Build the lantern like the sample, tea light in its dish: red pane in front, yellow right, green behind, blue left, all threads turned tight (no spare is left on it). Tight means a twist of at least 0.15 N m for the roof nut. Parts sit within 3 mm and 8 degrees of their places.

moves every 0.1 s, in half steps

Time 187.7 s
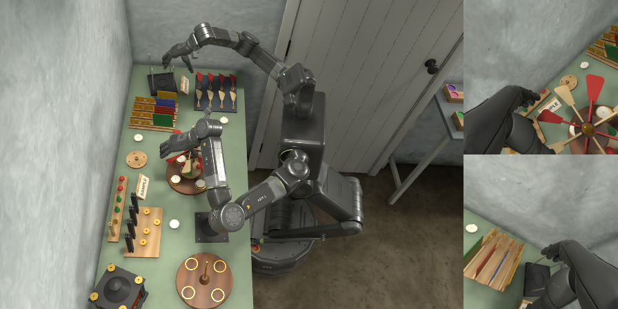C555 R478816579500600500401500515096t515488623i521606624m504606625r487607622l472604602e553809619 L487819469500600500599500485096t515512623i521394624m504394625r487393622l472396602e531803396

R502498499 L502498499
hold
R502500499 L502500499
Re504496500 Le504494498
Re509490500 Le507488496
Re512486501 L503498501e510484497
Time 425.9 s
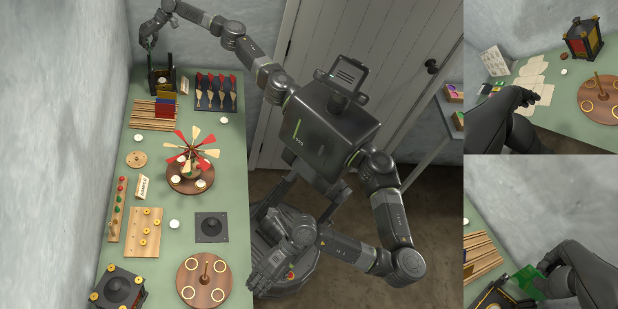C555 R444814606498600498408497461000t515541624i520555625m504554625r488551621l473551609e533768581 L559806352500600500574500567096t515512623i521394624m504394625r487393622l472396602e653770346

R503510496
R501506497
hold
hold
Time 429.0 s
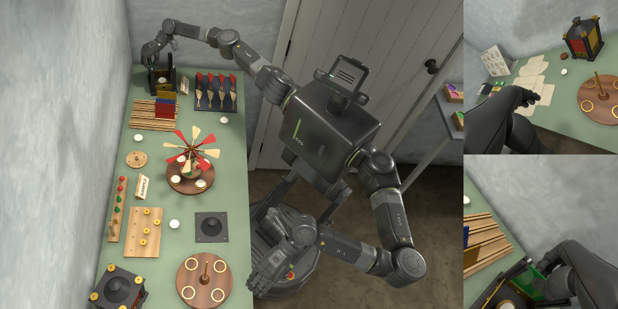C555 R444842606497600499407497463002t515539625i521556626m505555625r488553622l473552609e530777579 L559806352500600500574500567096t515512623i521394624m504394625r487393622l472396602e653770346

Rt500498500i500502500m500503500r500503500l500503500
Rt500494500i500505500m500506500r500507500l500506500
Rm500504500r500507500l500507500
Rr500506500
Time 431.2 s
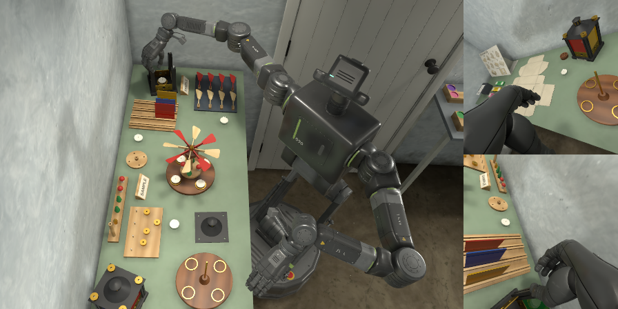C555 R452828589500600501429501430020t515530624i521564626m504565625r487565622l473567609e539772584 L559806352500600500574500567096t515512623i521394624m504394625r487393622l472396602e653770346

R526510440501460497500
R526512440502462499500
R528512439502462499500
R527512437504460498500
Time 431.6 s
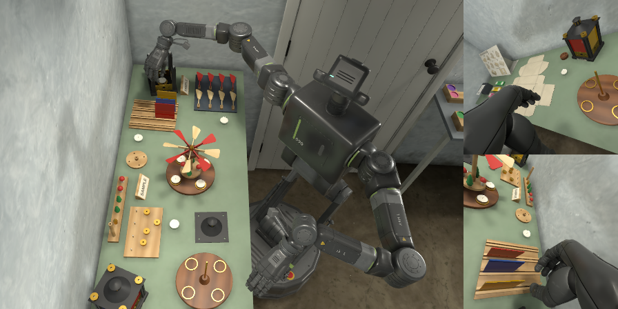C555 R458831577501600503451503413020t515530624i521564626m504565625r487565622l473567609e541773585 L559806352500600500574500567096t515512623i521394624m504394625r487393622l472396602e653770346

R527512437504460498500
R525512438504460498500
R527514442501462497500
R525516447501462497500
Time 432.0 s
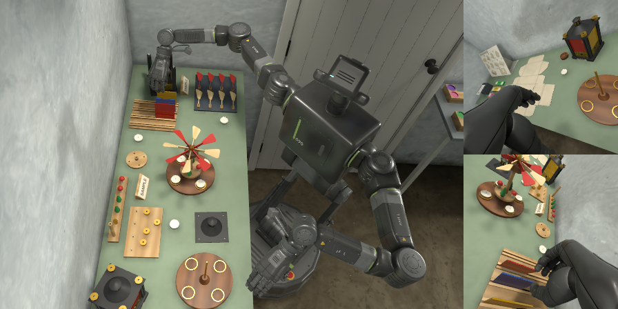C555 R463834566501600505476505403020t515530624i521564626m504565625r487565622l473567609e540773585 L559806352500600500574500567096t515512623i521394624m504394625r487393622l472396602e653770346

R521518452502462499500
R519526457502468499500
R516534461502478499500
R513540473
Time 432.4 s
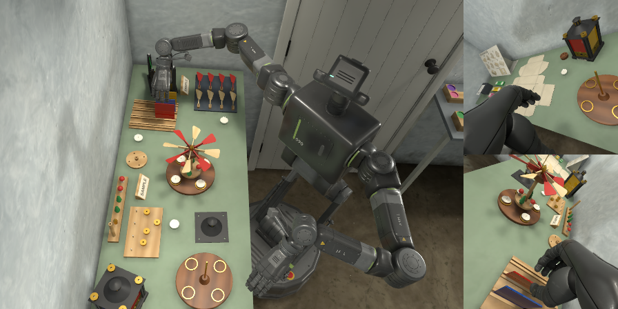C555 R466841557500600507496507400020t515530624i521564626m504565625r487565622l473567609e538773583 L559806352500600500574500567096t515512623i521394624m504394625r487393622l472396602e653770346

R508536485e496510497
R504522494500500500500
hold
hold
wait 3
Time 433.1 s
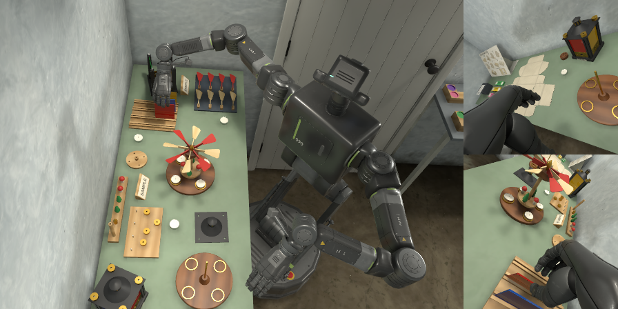C555 R467845557500600507496507400020t515530624i521564626m504565625r487565622l473567609e537774583 L559806352500600500574500567096t515512623i521394624m504394625r487393622l472396602e653770346

hold
R499498498
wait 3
R504510498
R505522497
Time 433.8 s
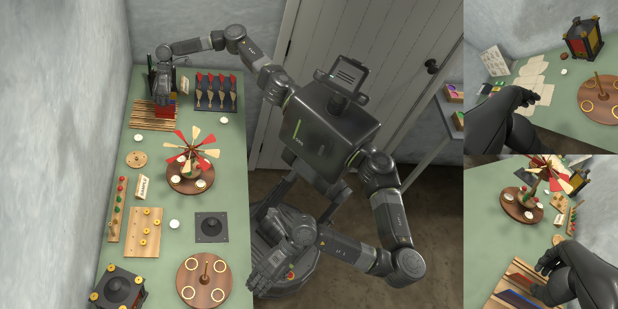C555 R467846557500600507496507400020t515530624i521564626m504565625r487565622l473567609e537774583 L559806352500600500574500567096t515512623i521394624m504394625r487393622l472396602e653770346

R504528498
R502526499t500503500i500496500m500497500r500497500l500497500
R501524497t500505500i500494500m500495500r500495500l500495500
R501522497t500505500i500494500m500494500r500495500l500495500
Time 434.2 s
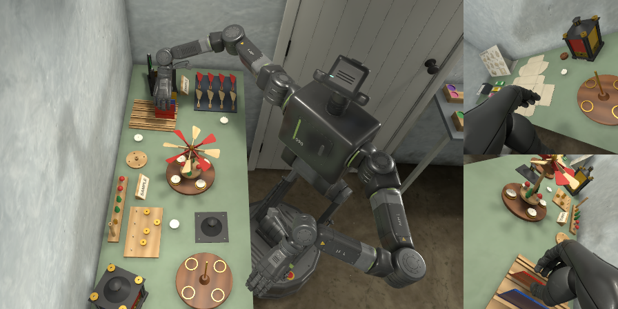C555 R467852556500600507496507400015t515532625i521561626m504562626r487562622l473564609e535774582 L559806352500600500574500567096t515512623i521394624m504394625r487393622l472396602e653770346

Rt500505500i500494500m500494500r500495500l500495500
R502502499t500505500i500494500m500494500r500495500l500495500
Rt500505500i500493500m500494500r500495500l500495500
Rt500505500m500494500r500495500l500494500
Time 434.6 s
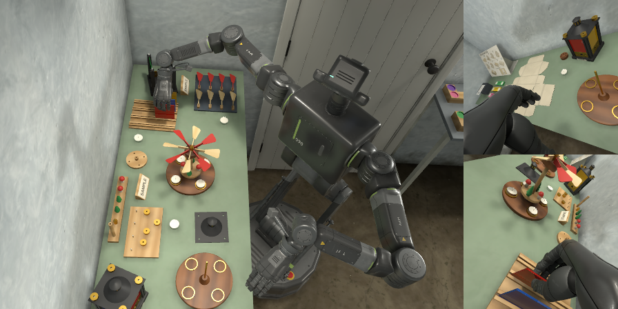C555 R467853556500600507496507400002t515538625i521555626m504555626r487556622l473558609e535774582 L559806352500600500574500567096t515512623i521394624m504394625r487393622l472396602e653770346

Rt500501499i500497499m500499499r500494500l500494500
Rt500507498i500496498m501499499r500493500l500493500
Rt501513495i499494497m501498498
Rt501516494i499493497m500497498r500497499
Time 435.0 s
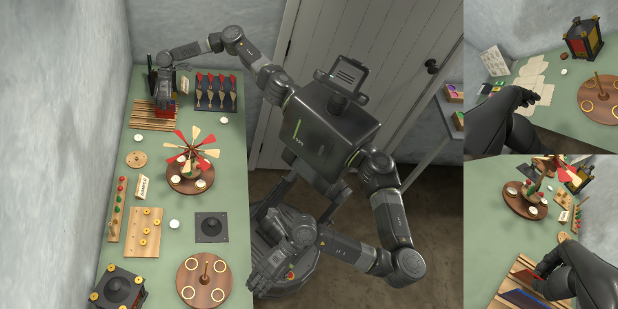C555 R467853556500600507496507400000t515538625i521552626m504553625r487551623l472550610e535774582 L559806352500600500574500567096t515512623i521394624m504394625r487393622l472396602e653770346

Rr501496498
R501492497i500493498m500497499r501495498l500499499
R499482498r501496498
R501468497500500500500
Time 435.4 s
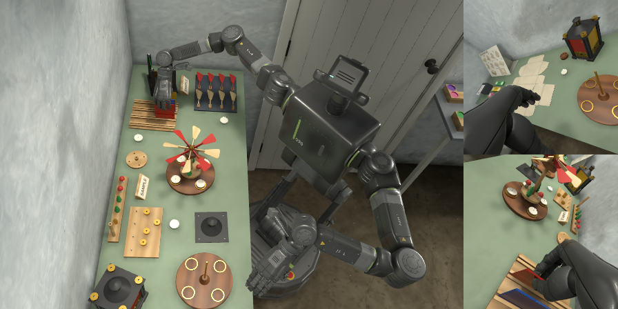C555 R467852556500600507497507400000t515538624i521552626m504553625r487551623l472549609e535774582 L559806352500600500574500567096t515512623i521394624m504394625r487393622l472396602e653770346

R502458499i499493497
R502444499
R502430499i499490496
R501418497
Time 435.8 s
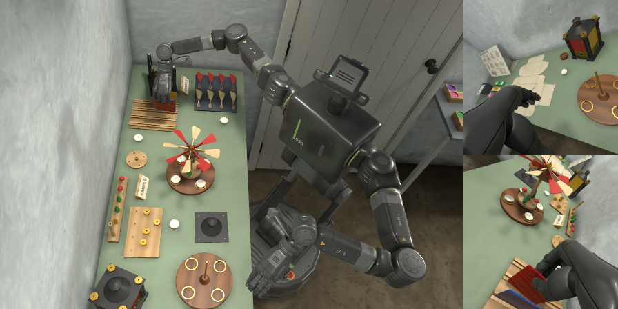C555 R467842556500600507497507400000t516540624i521553626m504552625r487550622l472549609e538773583 L559806352500600500574500567096t515512623i521394624m504394625r487393622l472396602e653770346

R501412497
R501412502
R501408511
R501420524500506500500
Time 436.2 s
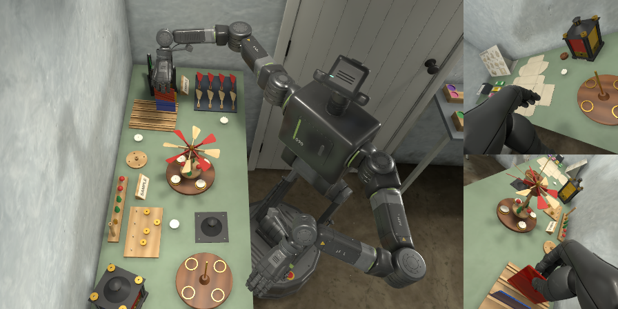C555 R467824557500600507497507400000t516539624i522553626m504552625r487550622l472549609e540771585 L559806352500600500574500567096t515512623i521394624m504394625r487393622l472396602e653770346

R502440535498520501500e517504507
R503462546498532501500e523508511
R502472548496538502500
R502478553496540502500
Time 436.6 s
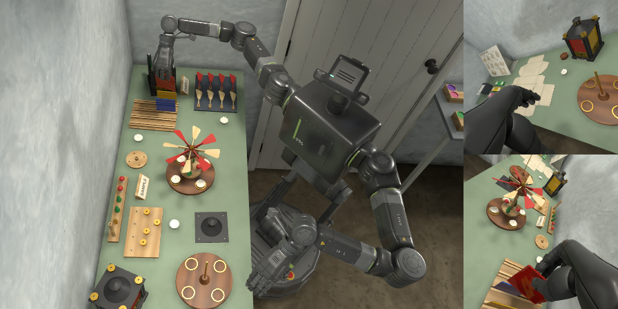C555 R467815566500600505478505403000t516539624i522553626m504552625r487550622l472549609e545772587 L559806352500600500574500567096t515512623i521394624m504394625r487393622l472396602e653770346

R502478557496540502500
R502478562496540502500
R503480564496540502500
R503480564497540504500
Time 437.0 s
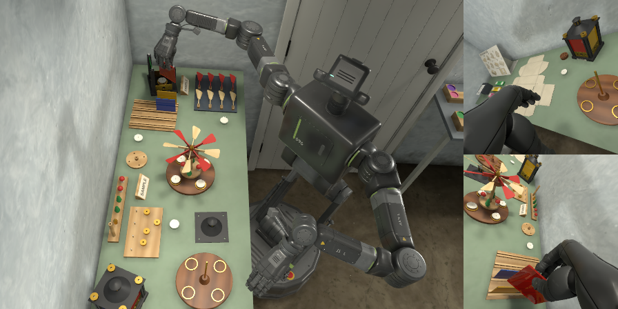C555 R468811579500600502452502412000t516539624i522553626m504552625r487550622l472549609e551772589 L559806352500600500574500567096t515512623i521394624m504394625r487393622l472396602e653770346

R503480564499540503500
R502480562499540503500
R502480562499540503500
R502480562500540504500
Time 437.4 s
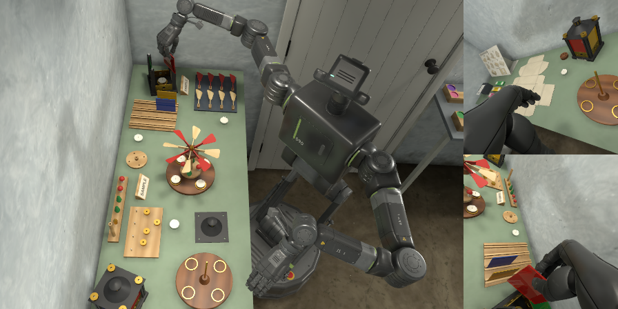C555 R468808592499600501429499429000t516539624i522553626m504552625r487550622l472549609e556772590 L559806352500600500574500567096t515512623i521394624m504394625r487393622l472396602e653770346

R502482562500540504500
R502484557498540505500
R501488551498540505500
R501498547500536504500
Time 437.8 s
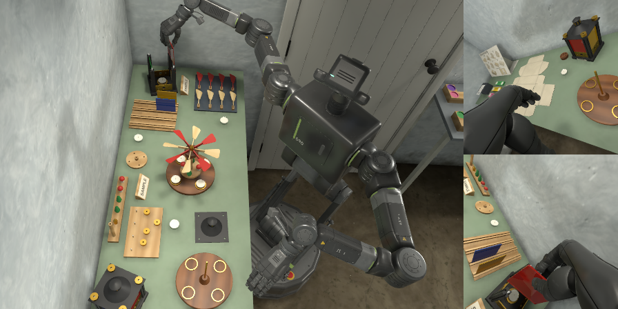C555 R468805604495600500413496452000t516539624i522553626m504552625r487550622l472549609e560771591 L559806352500600500574500567096t515512623i521394624m504394625r487393622l472396602e653770346

R502508544501530502500
R501520533501520502500
R499528521
R500528509
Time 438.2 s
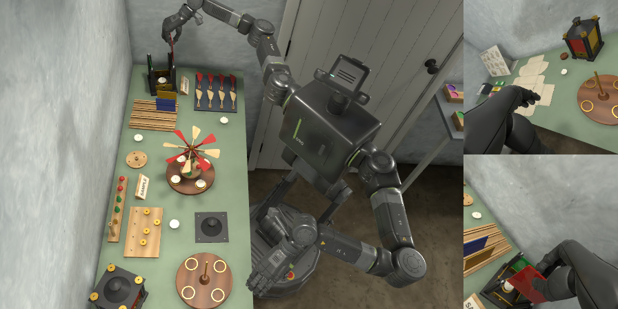C555 R468809612494600501406495466000t516539624i522553626m504552625r487550622l472549609e562772591 L559806352500600500574500567096t515512623i521394624m504394625r487393622l472396602e653770346

R501514502500500500500
hold
hold
hold
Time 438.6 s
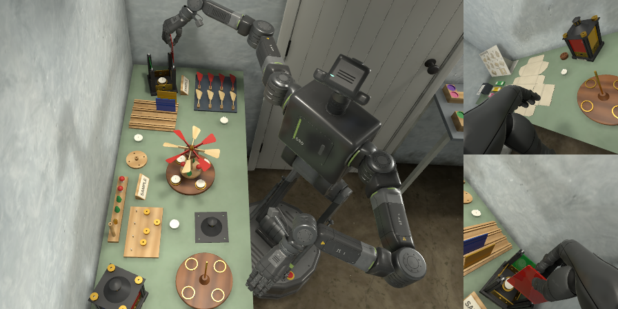C555 R468811612494600501406495466000t516539624i522553626m504552625r487550622l472549609e562773591 L559806352500600500574500567096t515512623i521394624m504394625r487393622l472396602e653770346

hold
hold
R498500496498496501500
R498502496497494504500
R500506496497494504500
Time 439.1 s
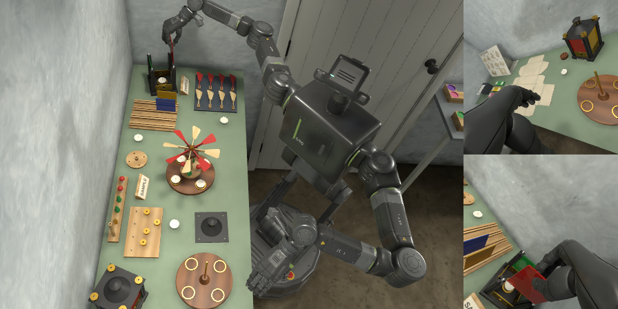C555 R468811612493600499407493464000t516539624i522553626m504552625r487550622l472549609e562774591 L559806352500600500574500567096t515512623i521394624m504394625r487393622l472396602e653770346

R500506496496496502500
R500508496498498501500
R498510496t500513496i498489496
R501512497
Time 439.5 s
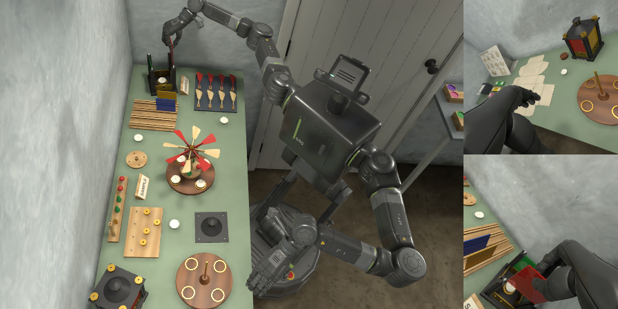C555 R468814612492600498408492462000t516539624i521553626m504552625r487550622l472549609e561775591 L559806352500600500574500567096t515512623i521394624m504394625r487393622l472396602e653770346

R501510497
hold
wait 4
R498498496
hold
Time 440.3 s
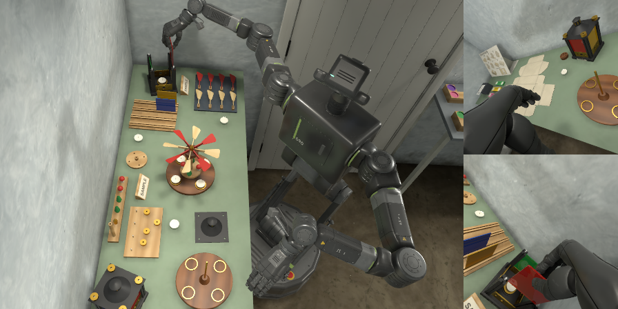C555 R468815612492600498408492462000t516539624i521553626m504552625r487550622l472549609e562776591 L559806352500600500574500567096t515512623i521394624m504394625r487393622l472396602e653770346

hold
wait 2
R500498496499498498500
R501502497496498497500
R501504497
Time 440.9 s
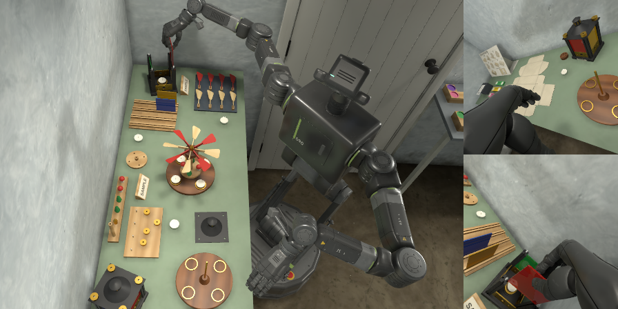C555 R468815612493600497408492462000t516539624i521553626m504552625r487550622l472549609e561776591 L559806352500600500574500567096t515512623i521394624m504394625r487393622l472396602e653770346

R501504497
R500504496
R500504496
R500504496
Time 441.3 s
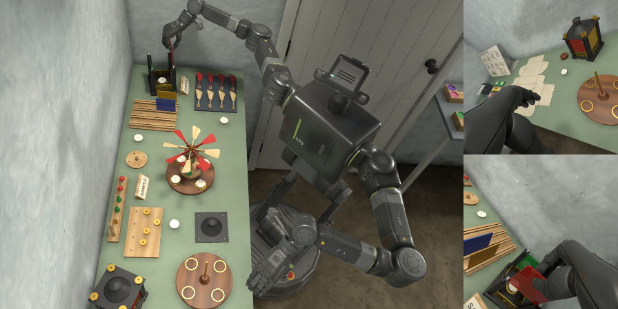C555 R468817612493600496408492462000t516539624i521553626m504552625r487550622l472549609e560777591 L559806352500600500574500567096t515512623i521394624m504394625r487393622l472396602e653770346

R501504497
hold
R499500498
hold
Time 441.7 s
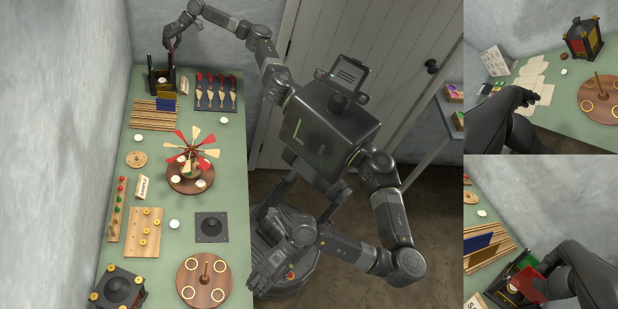C555 R468818612493600496408492462000t516539624i521553626m504552625r487550622l472549609e561777591 L559806352500600500574500567096t515512623i521394624m504394625r487393622l472396602e653770346

hold
hold
R500510496
R500524496
R501534497t499513495
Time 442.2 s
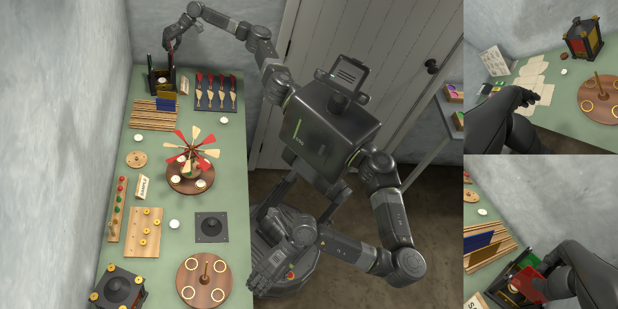C555 R468822612493600496408492462000t515539624i521553626m504552625r487550622l472549609e560778590 L559806352500600500574500567096t515512623i521394624m504394625r487393622l472396602e653770346

R501536497
R501546497
R501558497
R499562498
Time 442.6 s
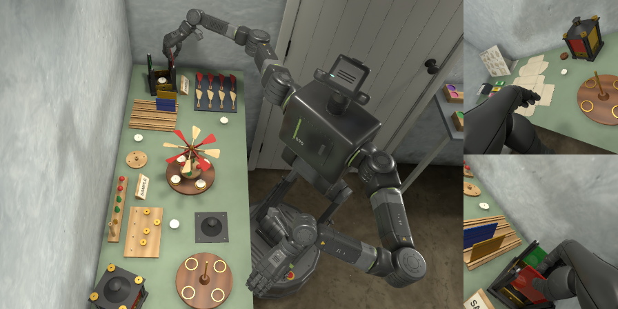C555 R468832612493600496408492462000t515539624i521553626m504552625r487550622l472549609e560783590 L559806352500600500574500567096t515512623i521394624m504394625r487393622l472396602e653770346

R501558497
R501542497
R501524497t500510497i500492497m500498499r500499499
R500512496t500503499i500497499m500499500r500499500
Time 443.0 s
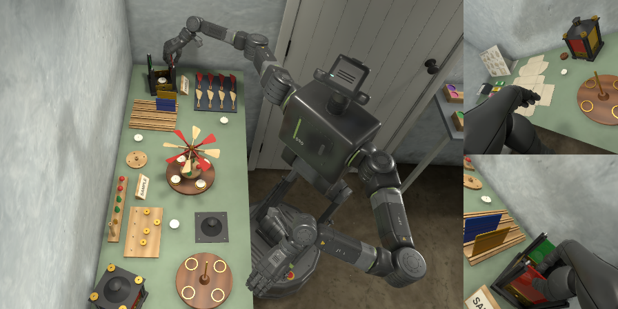C555 R468840612493600496408492462000t515539624i521553626m504552625r487550621l472549609e559787589 L559806352500600500574500567096t515512623i521394624m504394625r487393622l472396602e653770346

R501508497t500499500i500501500m500501500r500501500l500501500
R501504497t500499500m500502500l500502500
Rt500499500i500502500m500502500r500502500l500503500
Rt500498500i500502500m500503500r500503500l500503500
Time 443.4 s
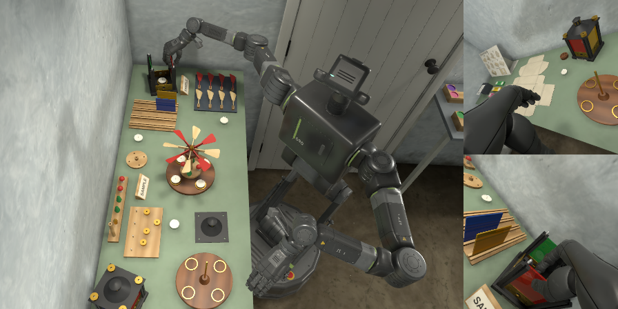C555 R468842612493600496408492462002t515537625i521555626m504554625r487551622l472551609e559788588 L559806352500600500574500567096t515512623i521394624m504394625r487393622l472396602e653770346

Rt500494499i499507499m500506500r500508500l500506500
Rt500494500i500507499m500507500r500508500l499509500
Rt500497500i500505499r500508500l501508500
R499492498l500507501
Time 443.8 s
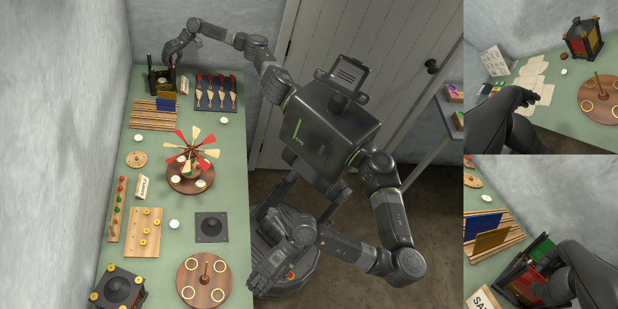C555 R468842612493600496408492462015t515532624i521562625m504561625r487560622l473560609e559788588 L559806352500600500574500567096t515512623i521394624m504394625r487393622l472396602e653770346

R499474498l500505501
R499450494t500497500i500503500m500503500r500504500l499506500
R498428487l500504500
R498426483500504500500
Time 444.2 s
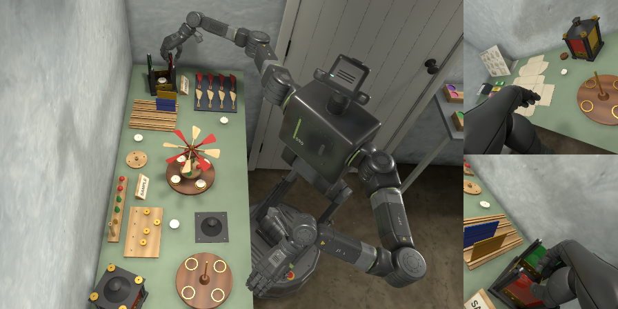C555 R468831611493600496408492462019t515530624i521564625m504564625r487564622l472566609e560784589 L559806352500600500574500567096t515512623i521394624m504394625r487393622l472396602e653770346

R497446481500516500500
R497476481500530500500
R495490480499538498500
R496496479499540498500
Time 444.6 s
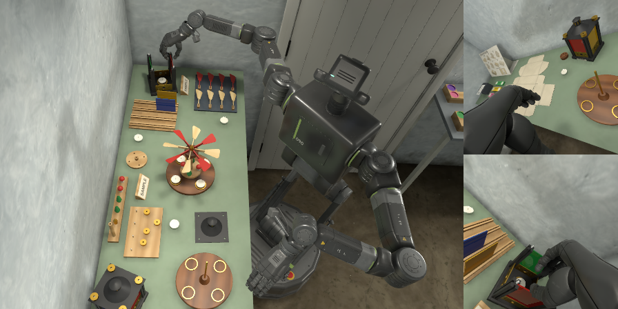C555 R467826608493600498402493482020t515529624i521565625m504564625r487565622l473567609e566780591 L559806352500600500574500567096t515512623i521394624m504394625r487393622l472396602e653770346

R496498478501540497500
R496500475502540499500
R494502474500540500500
R496504473499540498500
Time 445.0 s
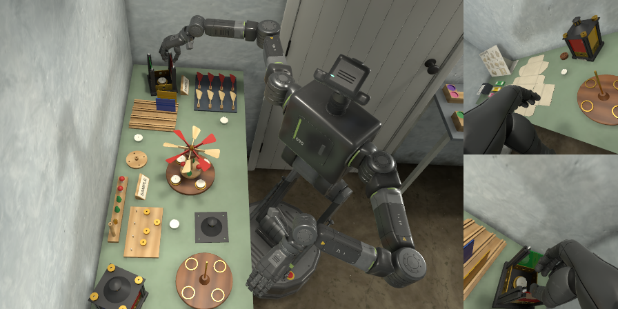C555 R466827603494600500401494510020t515529624i521565625m504564625r487565622l473567609e570772592 L559806352500600500574500567096t515512623i521394624m504394625r487393622l472396602e653770346

R496506473499540498500
R495506471499538498500
R493506472499540498500
R493506472499540498500
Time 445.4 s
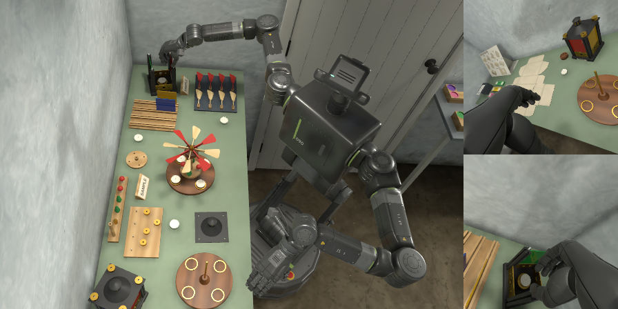C555 R465829598496600501407496536020t515529624i521565625m504564625r487565622l473567609e568766592 L559806352500600500574500567096t515512623i521394624m504394625r487393622l472396602e653770346

R494506474499540498500
R494504474500540500500
R494504474500540500500
R496506473499540498500
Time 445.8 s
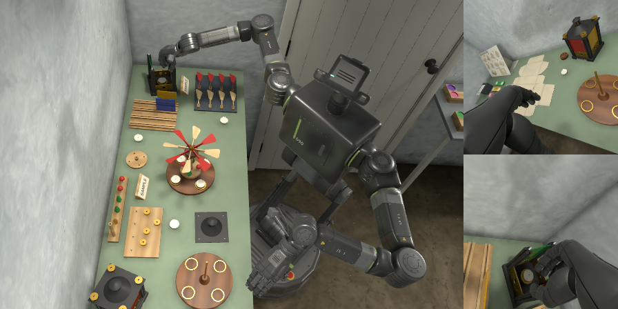C555 R464830594496600502420496560020t515529624i521565625m504564625r487565622l473567609e563766592 L559806352500600500574500567096t515512623i521394624m504394625r487393622l472396602e653770346

R496506473499540498500
R494504474499540498500
R494504474500540500500
R496506473499540498500
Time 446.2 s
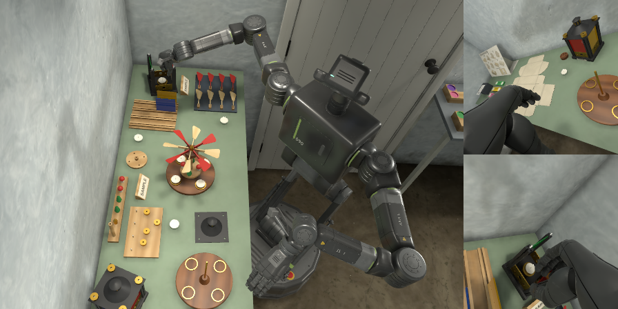C555 R463832589497600502440497580020t515529624i521565625m504564625r487565622l473567609e555766590 L559806352500600500574500567096t515512623i521394624m504394625r487393622l472396602e653770346

R496506473499540498500
R496506473499540498500
R494506474499540498500
R495508476497538499500e456512484
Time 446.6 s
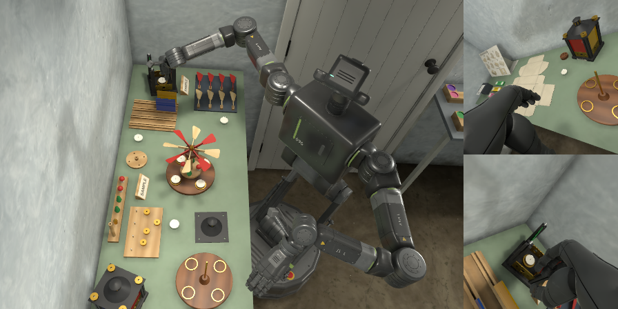C555 R462833584499600502465498594020t515529624i521565625m504564625r487565622l473567609e546767587 L559806352500600500574500567096t515512623i521394624m504394625r487393622l472396602e653770346

R496508478497538499500
R496508479499538498500
R497510481499538498500
R497514481500538500500
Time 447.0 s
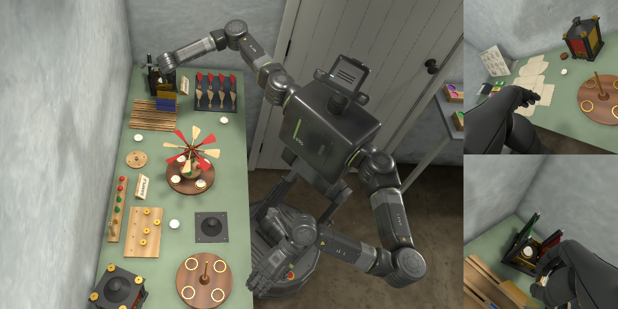C555 R462836581500600500488499599020t515529624i521565625m504564625r487565622l473567609e537769583 L559806352500600500574500567096t515512623i521394624m504394625r487393622l472396602e653770346

R497522481500530500500
R498532479499522498500
R499538485
R500534491
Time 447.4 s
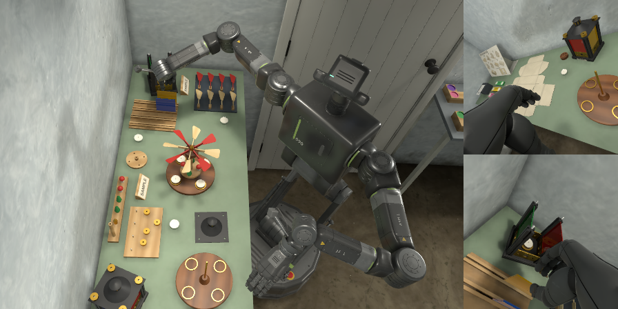C555 R461843577500600500504500600020t515529624i521565625m504564625r487565622l473567609e530769579 L559806352500600500574500567096t515512623i521394624m504394625r487393622l472396602e653770346

R500520496
hold
hold
R502496499
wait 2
R502496499
hold
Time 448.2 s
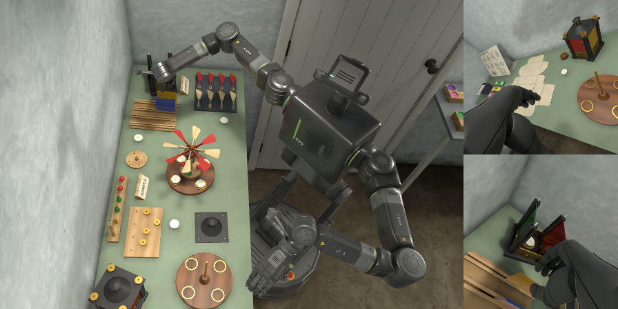C555 R461845577500600500504500600020t515529624i521565625m504564625r487565622l473567609e529769578 L559806352500600500574500567096t515512623i521394624m504394625r487393622l472396602e653770346

R502498499
R502498499
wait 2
R502506499501502502500
R502518499
R502526499
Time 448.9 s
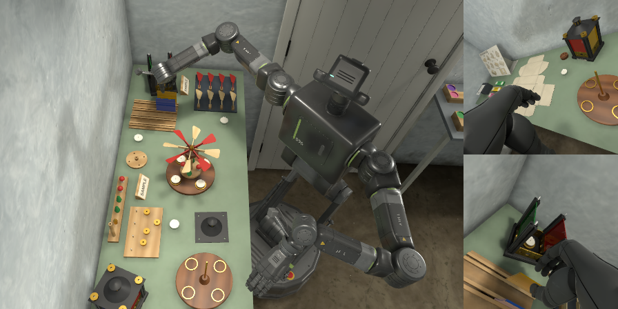C555 R461846577500600500505500600020t515529624i521565625m504564625r487565622l473567609e529769578 L559806352500600500574500567096t515512623i521394624m504394625r487393622l472396602e653770346

R501526497500502500500t500502500m500499500r500499500l500499500
R501524497t500506500i500496500m500496500r500495500l500495500
R502522499l500495500
R502516499t500505500i500496500m500495500r500495500l500495500
